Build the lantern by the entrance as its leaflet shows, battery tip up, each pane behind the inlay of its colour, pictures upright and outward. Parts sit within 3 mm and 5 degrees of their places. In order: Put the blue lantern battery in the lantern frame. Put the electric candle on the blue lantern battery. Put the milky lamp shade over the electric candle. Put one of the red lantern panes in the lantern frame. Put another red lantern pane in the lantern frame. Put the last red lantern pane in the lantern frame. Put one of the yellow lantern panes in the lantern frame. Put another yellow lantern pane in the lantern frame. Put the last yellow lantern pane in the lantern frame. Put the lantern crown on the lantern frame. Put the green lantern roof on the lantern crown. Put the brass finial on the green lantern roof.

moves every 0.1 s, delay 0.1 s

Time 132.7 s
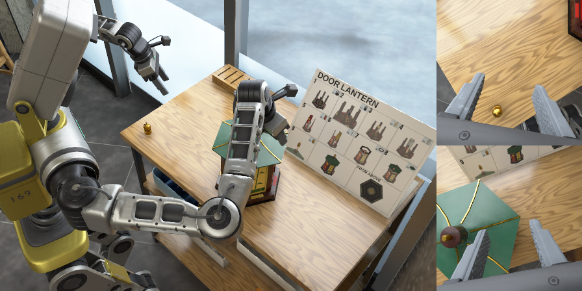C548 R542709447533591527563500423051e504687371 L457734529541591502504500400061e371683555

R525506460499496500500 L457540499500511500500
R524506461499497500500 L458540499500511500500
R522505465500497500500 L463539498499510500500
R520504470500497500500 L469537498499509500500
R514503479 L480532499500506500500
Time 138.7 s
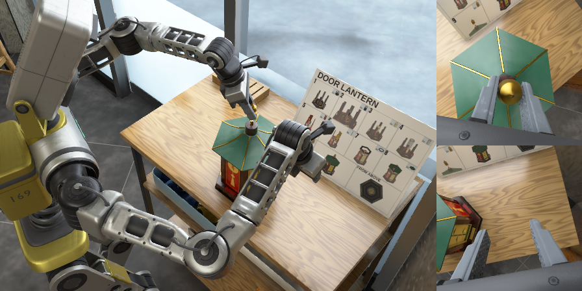C548 R558712422530591530570500428051e499690354 L527709470542591497492500400026e442669507

L500503501
hold
hold
hold
L500501500
L499502500
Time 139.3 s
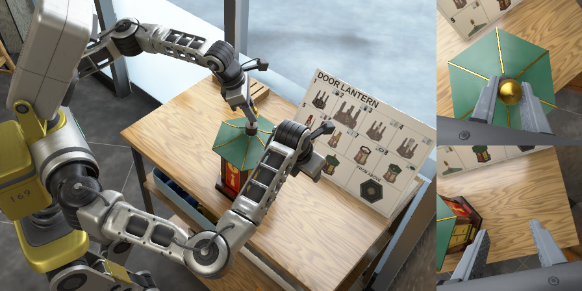C548 R558712422530591530570500428051e499690354 L527710470542590497492500400026e442670508

L499505500
L499507500
L499509500
L500510500
L500508500
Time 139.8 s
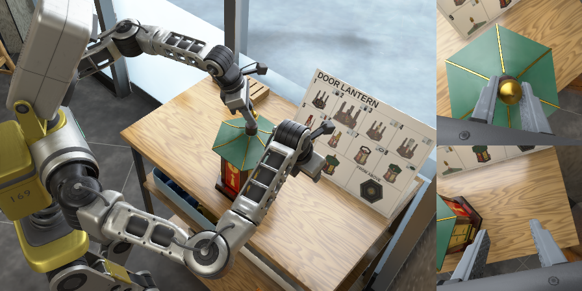C548 R558712422530591530570500428051e499690354 L527714470542590497492500400026e442671509

L500505499
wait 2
L500500500
hold
L500500500500500500517
hold
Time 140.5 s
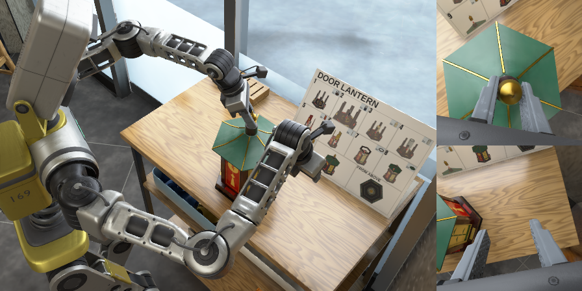C548 R558712422530591530570500428051e499690354 L527716470542590497492500400026e442672509

hold
hold
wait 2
L500494500
L499487500
L497476500
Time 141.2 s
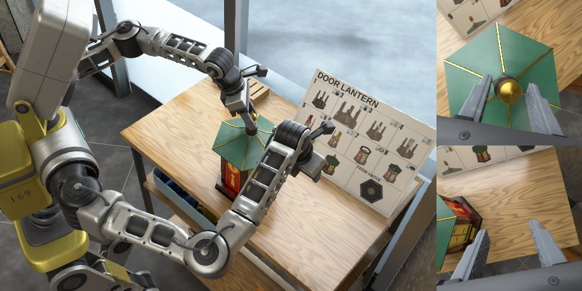C548 R558712422530591530570500428051e499690354 L527714470542590497492500400043e442672509

L494468502500500500509
L483467505
L471471508500500501514
L458479511
L449486513500500500510
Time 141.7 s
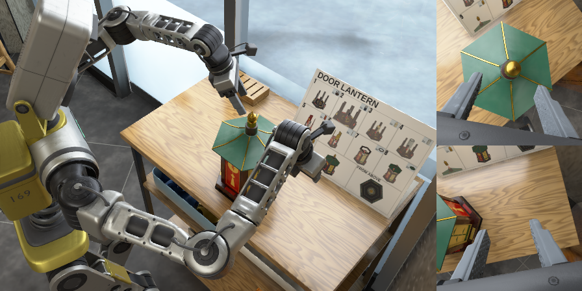C548 R558712422530591530570500428051e499690354 L518699473542591497492500400066e438664513

L448491513
L454493511500500501504
L467496508
L480498505e485496511
L491500502
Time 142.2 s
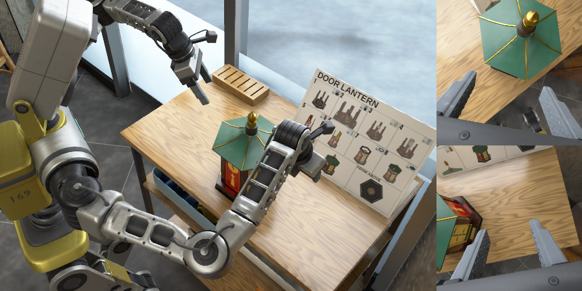C548 R557712422530591530570500428051e499690354 L495694479543590497492500400080e423659530

hold
hold
hold
hold
hold
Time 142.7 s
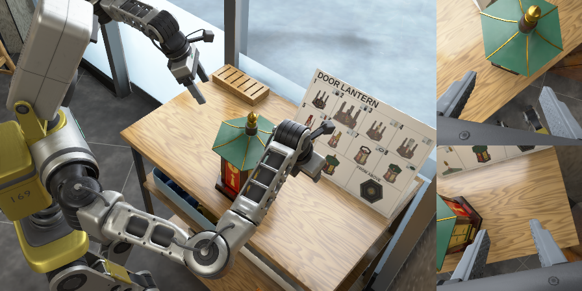C548 R558712422530591530570500428051e499690354 L493694479542591497492500400080e421659531

hold
hold
hold
hold
hold
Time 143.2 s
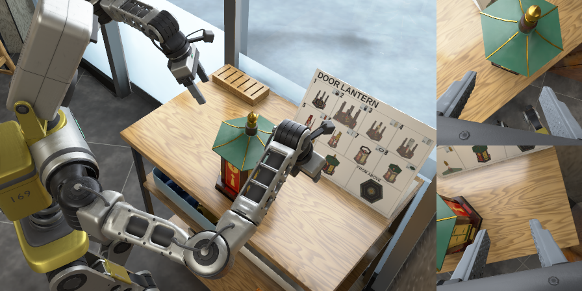C548 R558712422530591530570500428051e499690354 L493695479542591497492500400080e421659531

done
